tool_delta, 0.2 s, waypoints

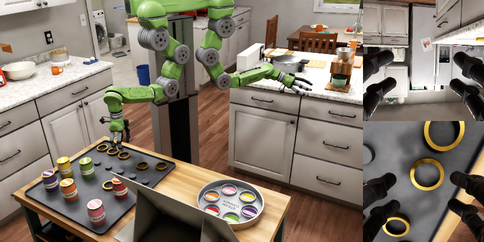R -332 798 1319, 0 100 0, 21 0 98, 60, tips 18 -38 147, 18 38 146, -18 38 146, -18 -38 146. L 693 717 1705, 86 35 -37, 40 0 92, 67, tips 18 42 147, 18 -42 147, -18 -42 147, -18 42 147. Base. Camera 883, -2 46 89, 100 5 0

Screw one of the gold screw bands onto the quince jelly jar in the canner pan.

R496504525500500495499t500500500i500500500m500500500r500500500 L500500500500500500501t500501500i500500500m500500500r500500500 B500500500
